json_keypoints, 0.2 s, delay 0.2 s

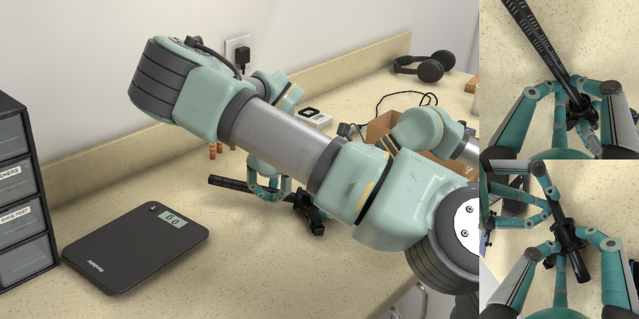R 471 303 946, -4 78 -63, 18 -61 -77, 29, tips 0 -1 145, 38 15 149, -19 16 149. L 492 395 943, 26 1 -97, 93 -28 24, 9, tips 0 28 145, 3 -1 146, -6 -1 146. Camera -389 438 1514, 87 1 -49, 2 -100 0
{"right": {"points": [476.0, 209.6, 1021.3, 466.5, 317.6, 964.5, 475.2, 287.7, 926.9], "thumb": [0.0, -0.7, 144.8], "index": [38.1, 15.3, 148.9], "middle": [-19.4, 16.5, 148.5]}, "left": {"points": [460.7, 393.0, 1059.1, 505.3, 390.5, 946.8, 478.2, 398.6, 939.7], "thumb": [0.0, 28.0, 145.5], "index": [3.3, -1.4, 145.9], "middle": [-6.1, -1.4, 146.4]}}

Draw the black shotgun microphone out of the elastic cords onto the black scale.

{"right": {"points": [476.0, 209.9, 1018.9, 467.9, 313.3, 956.1, 473.8, 292.5, 930.2], "thumb": [0.0, 10.8, 137.1], "index": [16.0, 8.6, 143.6], "middle": [-13.4, 12.5, 146.6]}, "left": {"points": [475.7, 388.7, 1064.5, 514.5, 388.1, 948.6, 470.0, 400.6, 943.0], "thumb": [0.0, 3.9, 134.3], "index": [-25.9, 15.1, 118.3], "middle": [25.5, 14.5, 118.4]}}
